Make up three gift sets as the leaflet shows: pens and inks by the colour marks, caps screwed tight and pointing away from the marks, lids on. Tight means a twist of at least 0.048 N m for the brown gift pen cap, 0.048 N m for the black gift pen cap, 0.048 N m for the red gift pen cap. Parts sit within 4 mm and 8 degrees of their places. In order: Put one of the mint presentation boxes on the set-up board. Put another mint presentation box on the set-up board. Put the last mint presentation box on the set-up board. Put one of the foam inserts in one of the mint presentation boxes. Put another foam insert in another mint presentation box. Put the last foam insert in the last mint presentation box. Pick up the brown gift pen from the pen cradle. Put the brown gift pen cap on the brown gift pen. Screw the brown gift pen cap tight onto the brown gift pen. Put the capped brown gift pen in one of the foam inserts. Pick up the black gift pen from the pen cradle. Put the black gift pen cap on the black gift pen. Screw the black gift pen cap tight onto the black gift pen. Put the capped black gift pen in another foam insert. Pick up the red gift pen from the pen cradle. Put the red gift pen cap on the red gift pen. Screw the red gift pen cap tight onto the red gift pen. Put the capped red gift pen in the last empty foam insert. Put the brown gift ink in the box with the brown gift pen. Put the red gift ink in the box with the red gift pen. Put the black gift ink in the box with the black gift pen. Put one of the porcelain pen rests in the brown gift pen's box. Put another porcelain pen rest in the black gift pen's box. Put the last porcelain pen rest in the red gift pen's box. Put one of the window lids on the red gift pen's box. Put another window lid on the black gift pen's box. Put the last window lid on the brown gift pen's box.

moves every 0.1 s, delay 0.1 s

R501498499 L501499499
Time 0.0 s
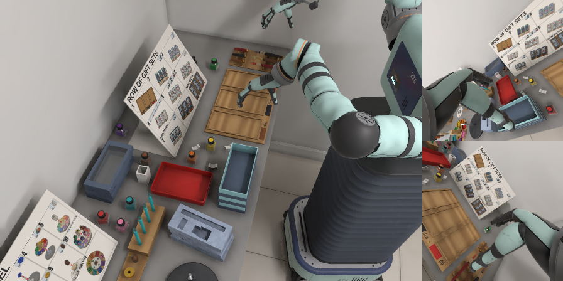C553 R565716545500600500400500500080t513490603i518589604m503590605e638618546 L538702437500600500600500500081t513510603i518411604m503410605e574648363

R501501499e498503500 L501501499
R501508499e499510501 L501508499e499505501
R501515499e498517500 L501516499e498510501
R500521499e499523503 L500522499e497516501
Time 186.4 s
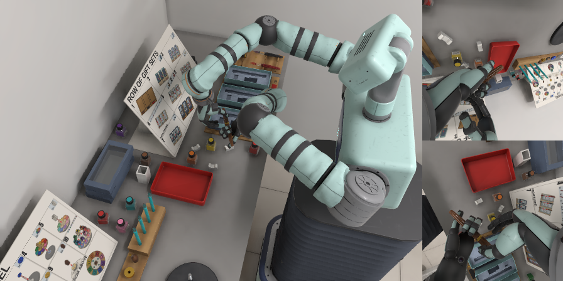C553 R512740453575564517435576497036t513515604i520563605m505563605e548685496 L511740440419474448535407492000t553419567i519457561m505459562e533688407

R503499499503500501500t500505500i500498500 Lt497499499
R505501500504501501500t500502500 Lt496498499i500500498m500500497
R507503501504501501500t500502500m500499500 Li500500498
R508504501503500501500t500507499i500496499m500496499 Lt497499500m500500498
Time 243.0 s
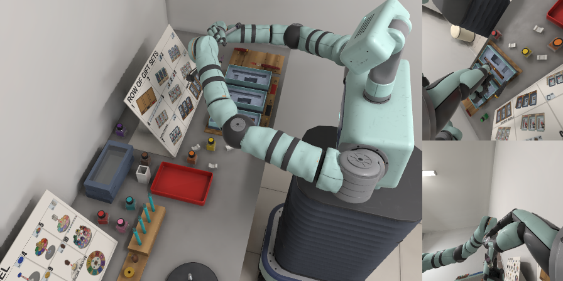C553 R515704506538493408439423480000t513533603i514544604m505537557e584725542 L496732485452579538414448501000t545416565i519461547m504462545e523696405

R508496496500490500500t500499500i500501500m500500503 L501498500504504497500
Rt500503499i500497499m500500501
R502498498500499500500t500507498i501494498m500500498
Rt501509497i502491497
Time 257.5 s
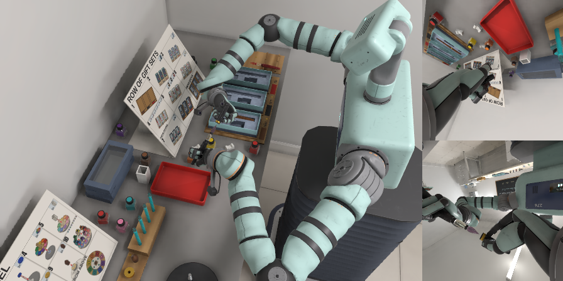C553 R511708426471448420588517457003t513527604i513549606m506538553e555697517 L482725409404500527480432430000t545416565i519461547m504462545e540711313

R503498501499501502500
R503499501499501502500
R501500500
R499502498500501501500
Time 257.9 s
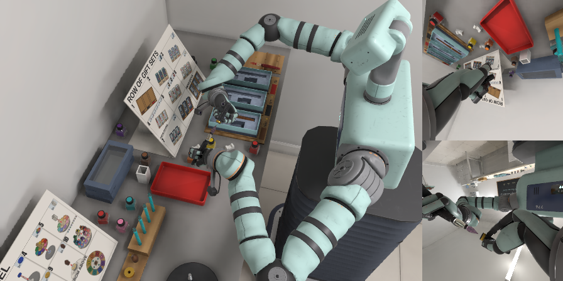C553 R511708426471446421587519455003t513527604i513549606m506538553e555697518 L482725409404500527480432430000t545416565i519461547m504462545e540711313

R496504495
R495507492
R494508491
R494508491
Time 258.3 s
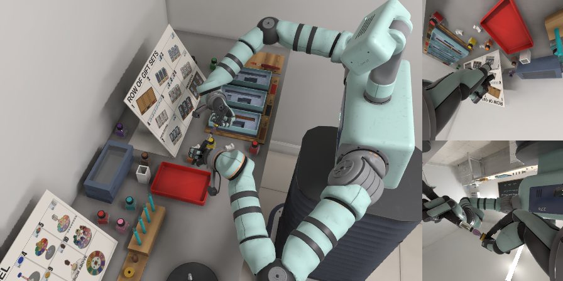C553 R509711424471446421587520454003t513527604i513549606m506538553e553699515 L482725409404500527480432430000t545416565i519461547m504462545e540711313

R494508492
R494508493
R496506494
R497504495
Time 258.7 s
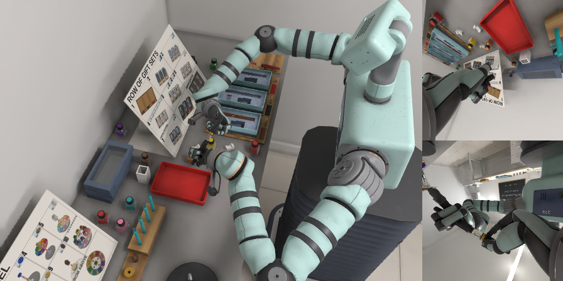C553 R505715420471446421587520454003t513527604i513549606m506538553e551704508 L482725409404500527480432430000t545416565i519461547m504462545e540711313

R497503496
R498503496
R499502497499501499500
R500501499498503497500
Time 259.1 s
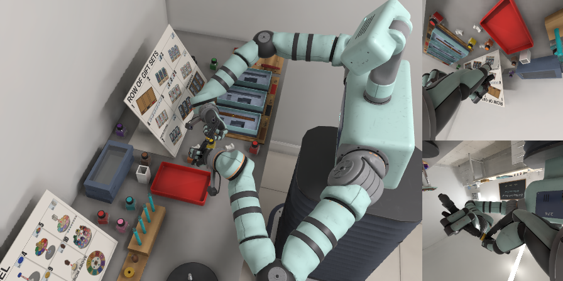C553 R504717418471446421587520454003t513527604i513549606m506538553e550705506 L482725409404500527480432430000t545416565i519461547m504462545e540711313

R503500498492510491500
R506498497486517484500
R507498498482522480500
R507498497480524479500
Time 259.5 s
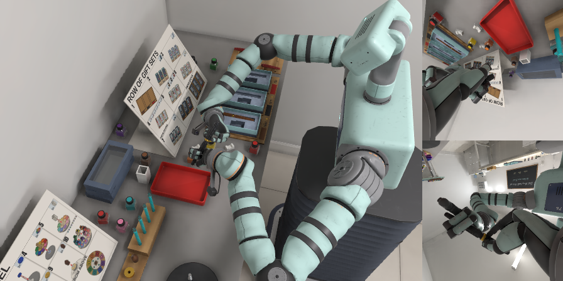C553 R503718417452443433581502441003t513527604i513549605m506538553e552711510 L482725409404500527480432430000t545416565i519461547m504462545e540711313

R506497495480524478500e517547502
R505496495480523478500 L501498500
R504497496483520481500
R503497497487517485500
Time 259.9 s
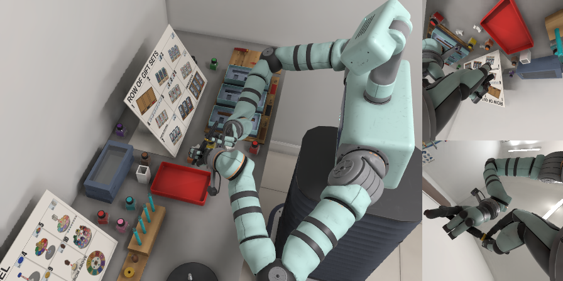C553 R504717416414453478545455423003t513527604i513548605m506538553e562736510 L482725409404501527480432430000t545416565i519461547m504462545e540711313

R502498499493510492500
R502499501497503498500
Rt500502500i500498500
Ri500499500m500499502
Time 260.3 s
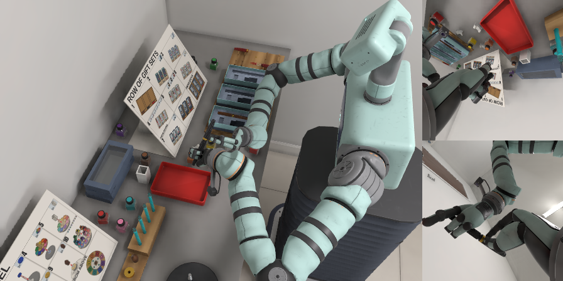C553 R504717416408461493530444423000t514533603i514542603m506538553e565741507 L482725409404500527480432430000t545416565i519461547m504462545e540711313

Rt499496502i499506502m500499510
Rt500498501i500503501
Rt500497501i500503501
Rt500495500i499506500
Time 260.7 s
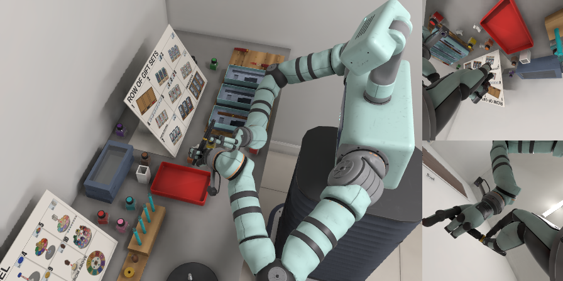C553 R504717416408461493530444423000t513530604i514546605m506537561e565742506 L482725409404501527480432430000t545416565i519461547m504462545e540711313

Rt500491500i499511500
Rt500491500i499512500
hold
hold
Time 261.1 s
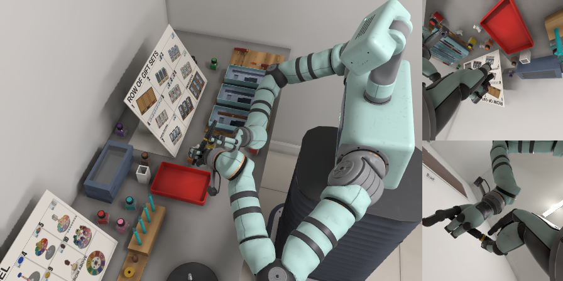C553 R504717416408461493530444423012t513522604i513556605m506537562e565741506 L482725409404500527480432430000t545416565i519461547m504462545e540711313

Ri500501500
hold
R505499501
R511502501
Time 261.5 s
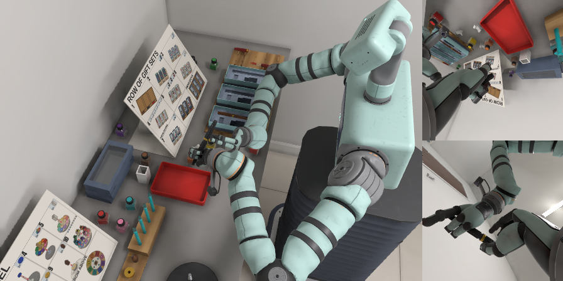C553 R504717416408461493530444423015t513520604i513559605m506537562e565741506 L482725409404500527480432430000t545416565i519461547m504462545e540711313

R515504502
R516504502
R512503502
R506500501
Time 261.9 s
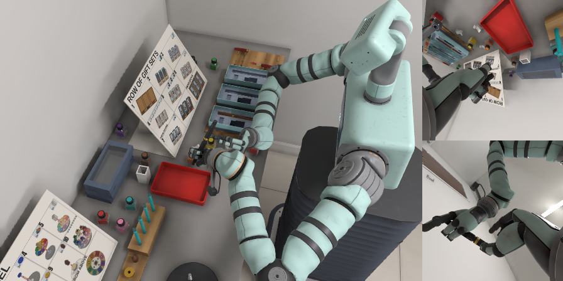C553 R510720416408461493530444423015t513520604i513559605m506537562e567744508 L482725409404500527480432430000t545416565i519461547m504462545e540711313

hold
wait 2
Rt500499501i500501501
Rt500493502i501509502m499500508
Rt500482501i502516501m498511528
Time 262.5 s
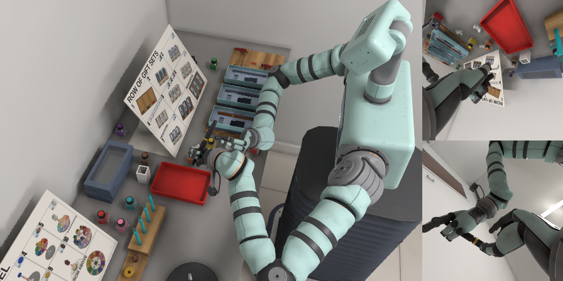C553 R510720416408461493530444423016t513519605i513560606m506537563e568744508 L482725409404500527480432430000t545416565i519461547m504462545e540711313

Rt500474499i504525499m498532540
Rt500476497i505522497m500549533
Ri505514497m501538516
Rm502523502
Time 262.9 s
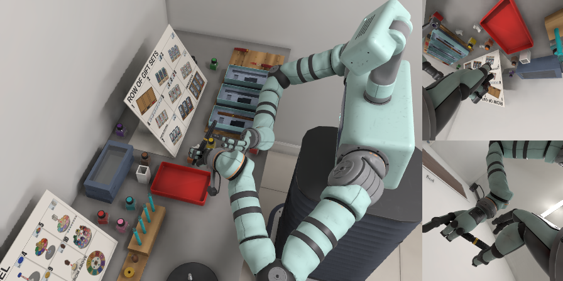C553 R510720416408461493530444423077t513492604i518586605m504579606e568744508 L482725409404500527480432430000t545416565i519461547m504462545e540711313

Rm501511499
hold
hold
hold
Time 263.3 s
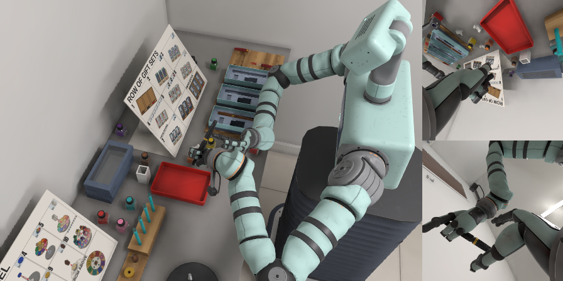C553 R510720416408461493530444423080t513490603i519585605m505589605e568744508 L482725409404500527480432430000t545416565i519461547m504462545e540711313

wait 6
R501497502501498496500t500508501i501499500m500496500 L502499501499501499500
R500496503504494491500t500514501i501493500m500490500 L502499502498503498500
R498493504507490485500t500516501i500491499m500487500e493477521 L501499502497505496500
R496491504508487480500t500514500i500493499m500487500e491466526 L501500503495506494500
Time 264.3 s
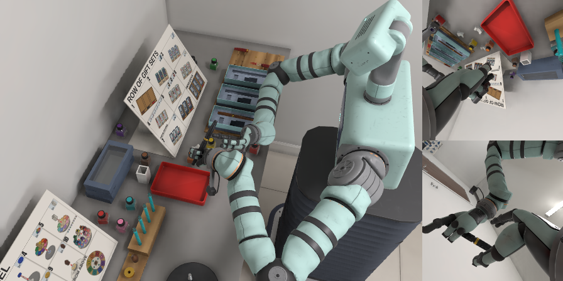C553 R510719417405474483529444422065t513502604i520578606m505581605e567739514 L482725410405504531475431433000t545416565i519461547m504462545e540708313

R496490504509485477500t500511500i500493499m500488500e490458526 L502500503495507494500
R496490505510484476500i500490500m500489500e489451525 L502500503495507494500
R496490504510484477500t500505500i500498500m500499500e490445521 L502501503495507493500
R495489504510484477500t500510499i500496500m500497500 L502500503495507493500
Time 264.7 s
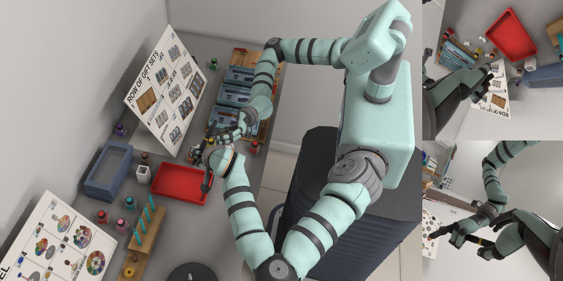C553 R507717417409512460528445421044t513512604i520569605m505568605e562719524 L483727411410516540461429441000t545416565i519461547m504462545e538701314

R494489504510484476500t500501500i500497500m500497500 L502500502495508494500
R494490504510485476500t500504500 L502501502495508494500
R493490504510485476500t500496501i500498500m500499500 L502500502495507494500
R493491503511484478500i500499500m500499500 L502501503495507493500
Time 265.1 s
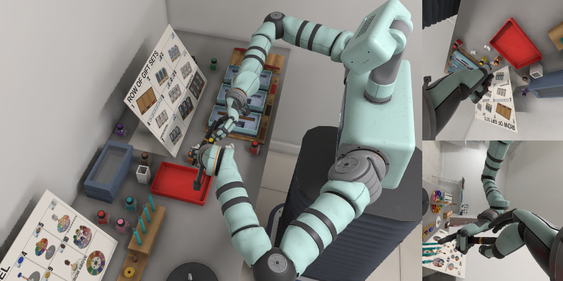C553 R505714419432548445527447420037t513516604i520566605m505566605e560698526 L483728412417527548449429452000t545416565i519461547m504462545e537698315

R495492503514481486500t500497500 L502501503495507493500
R497493502517478497500 L503500502495507494500
R499495501521473512500 L503500501495507494500
R501498500523468524500 L503500502495507494500
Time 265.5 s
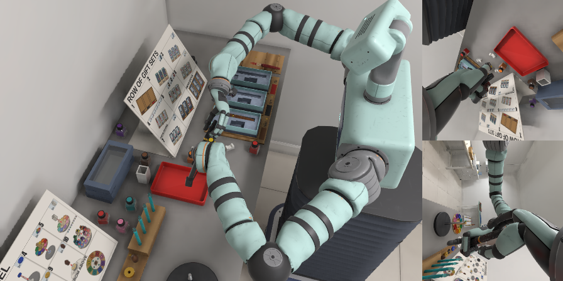C553 R503713419453566442551467421040t513513604i520566605m505565605e556688519 L484729413426539554437431464000t545416565i519461547m504462545e534697318

R502499500524466529500 L503501502495507494500
R502499500525465530500 L503501502495507494500
R503499500525465530500 L503501502495507493500
R503499500525465531500 L503500502495507493500
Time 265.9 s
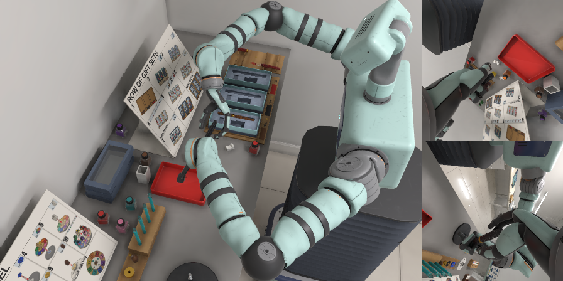C553 R503713419454566441587523458040t513513604i520566605m505565605e552677505 L485731414436550559427436476000t545416565i519461547m504462545e531696322

R502499500525465531500 L503500502495507494500
R502499501525465531500 L503500502495507494500
R502499501525466531500 L504501501495507494500
R502499501525466531500 L504500502495507494500
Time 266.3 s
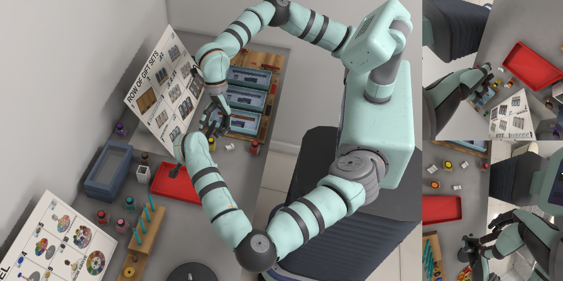C553 R503712419454567442571567520040t513513604i520566605m505565605e554663494 L487732414448560561419442489000t545416565i519461547m504462545e528696326

R502500501525465531500 L503500502495507494500
R502500501525464531500 L503500502495506494500
R502499500524465531500 L503500501496505496500
R502499500524465531500 L503499501497503498500
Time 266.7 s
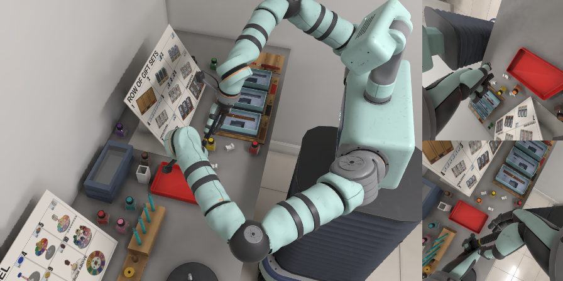C553 R503712419454567442521572566040t513513604i520566605m505565605e557655489 L488733415459568561415448500000t545416565i519461547m504462545e526696330

R503500501524465531500 L502499501498501499500
R503500501524465531500t500503500i500497500m500497500
R502499500524465530500i500498500m500499500 L501498500500500500500
R503499500523467528500t501509499i500496499m500496499
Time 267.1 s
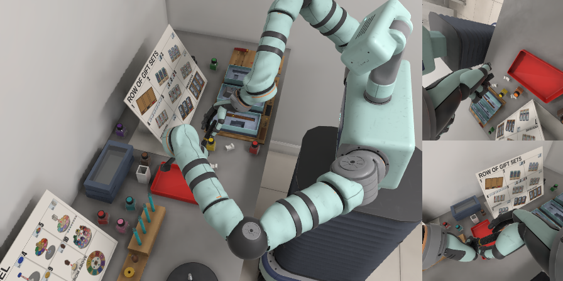C553 R503712419454567442445530578036t513515604i520564605m505564605e565644485 L488733415461569561414449503000t545416565i519461547m504462545e525695331

R503500500518474522500t500503500i500496500m500497500
R503500501512482515500t500505500m500497500
R502499501505491508500t499499500i500499500m500499500e502499498
R501499501501498503500t500504500i500498500m500498500
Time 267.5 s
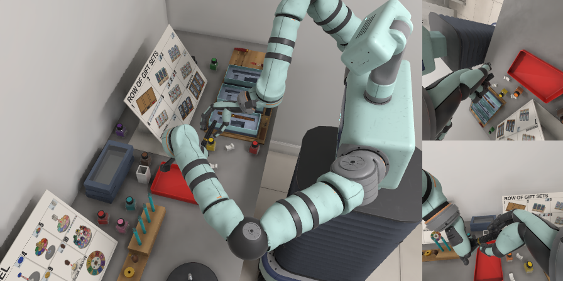C553 R503713419454567442422500562028t513520604i520561605m505561605e567641484 L488733415461569561414449503000t545416565i519461547m504462545e525695331

Rt500498500i500499500m501500500
Ri500500501
Ri500501500m500501500
hold
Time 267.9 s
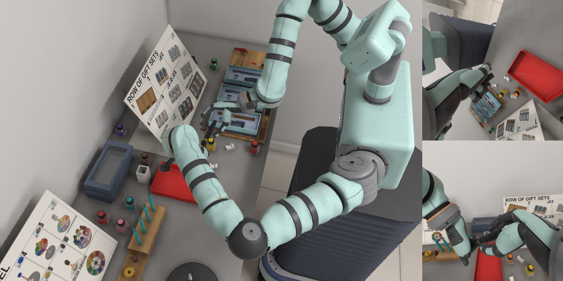C553 R503713419454567442421499562030t513518604i520560605m505561605e568641483 L488733414461569561414449503000t545416565i519461547m504462545e525695331

hold
R501498502
hold
R502499501
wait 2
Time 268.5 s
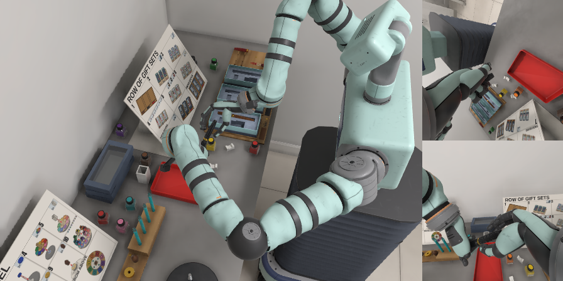C553 R503713419454567442421499562030t513518604i520561605m505561605e568641483 L488733415461569561414449503000t545416565i519461547m504462545e525695331

Rt500504500i500495500m500496500
hold
Rt500504500i500495500m500496500
Rt500504500i500495500m500496500
Ri500495500m500496500
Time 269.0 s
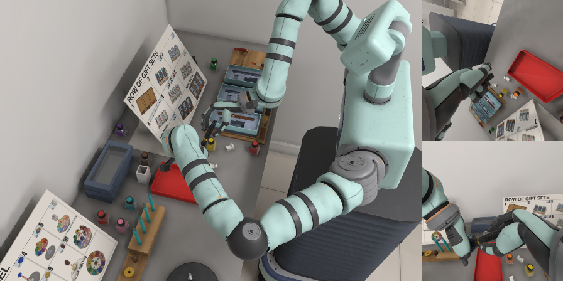C553 R503713419454567442421499562022t513521604i520556605m505557605e568641483 L488733415461569561414449503000t545416565i519461547m504462545e525695331

Rt500503500i500495500m500496500
Rt500503500i500495500m500496500
Rt500504500i500495500m500496500
Rt500504500m500496500
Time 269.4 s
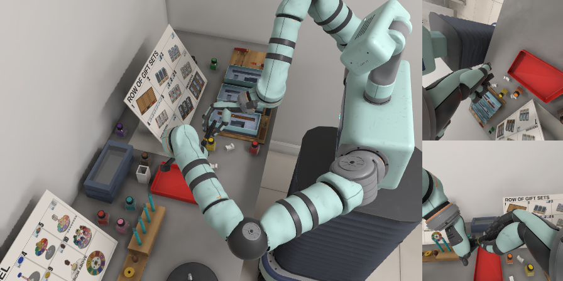C553 R503713419454567442421499562013t513525604i520550606m505552605e568641483 L488733415461569561414449503000t545416565i519461547m504462545e525695331

Rt500499500i500499500m500496500
Rt500506498i499496498m500498499
Rt501513496i498493497m500496498
Rt502519493i498490496m500494496
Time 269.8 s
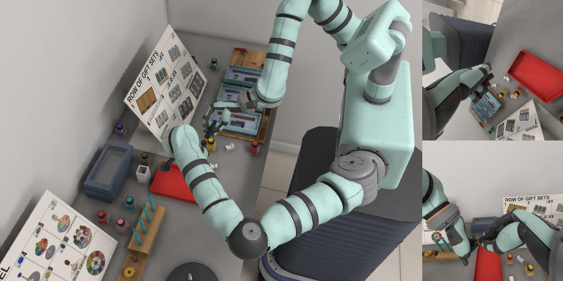C553 R503713419454567442421499562009t512526604i520548605m505548605e568641483 L488733415461569561414449503000t545416565i519461547m504462545e525695331

hold
Rt502511497i499492498m500496499 Lt501500500i500499498m500498498
Rm499496498 Lt505502501i500499503m500499504
Ri498492497 Lt507503501i500498509m500498511
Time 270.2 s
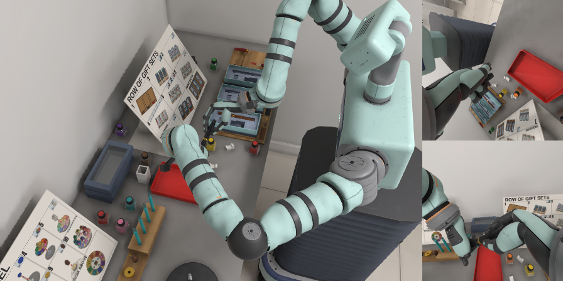C553 R503713419454567442421499562006t512529604i521548605m506548604e568641483 L488733415461569560414449503000t545416565i519461547m504462545e525695331

Rt503511497 Lt507503501i500499509m500498514
R501499501 Lt506502501i500497509m500497512
R500500500 Li500498506m500496509
R499502498 Li500497504m500498503
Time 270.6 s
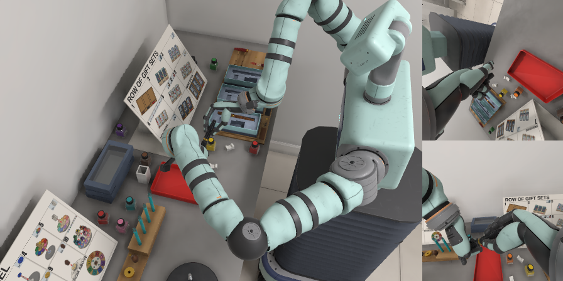C553 R503713419454567442421499562006t513528604i521547605m505547604e568641483 L488733415461569560414449503000t553419567i519460556m504461558e525695331

R498504496
R497505495 Li500499501m500500501
R497505494 Lt499500500i500500499m500500499
R498503496
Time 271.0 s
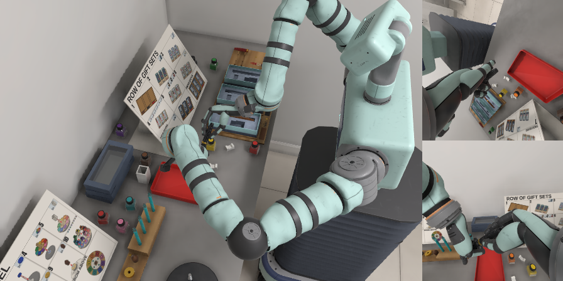C553 R502715417454567442421499562006t513528604i521548605m505547604e566643481 L488733414461569561414449503000t555419567i519458560m504459561e525695331

Li500500498m500500497
R501499500 Lt499500500i500500497m500500497
Lt498499500i500500497m500500497
R501499501 Lt497499500i500500496m500500496
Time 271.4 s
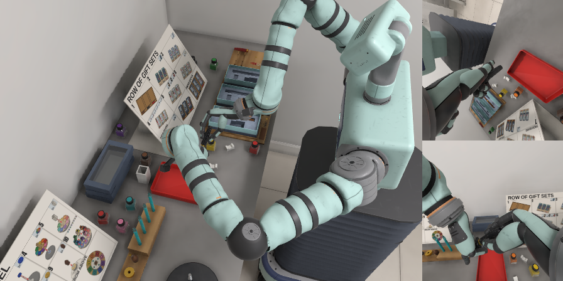C553 R501716416454567442421499562006t513528604i521548605m505547604e565644480 L488733414461569561414449503000t553419567i519458559m504459559e525695331

Li500500496m500500496
R501499501498503497500t502511496i498492497m500498499 L501498501502497503500m500500496
R501499501494509492500t502513495i498491497m500497499 L499496500506492507500i500500496m500499496
R501499500488517485500t503515494i497490496m500496499 L498494499509486512500t502501500m500499496
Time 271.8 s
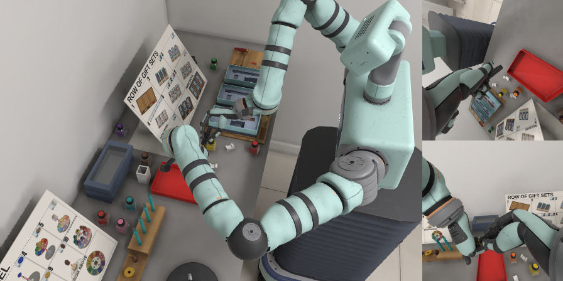C553 R501716416454567442422501563006t513528604i521548605m505547604e565644480 L487733415459568561415448500000t551418567i519459555m504460555e525696330

R501498500482527478500t503517494i497489496m500495498 L497493498512482516500t503502500i500499497m500499496
R501498500478532473500 L497492497514480518500i501499497m500499496
R501499500477534470500 L498491496515479519500t502501501i501499497
R501499501476534470500 L499491496515479520500i500499497m500499496
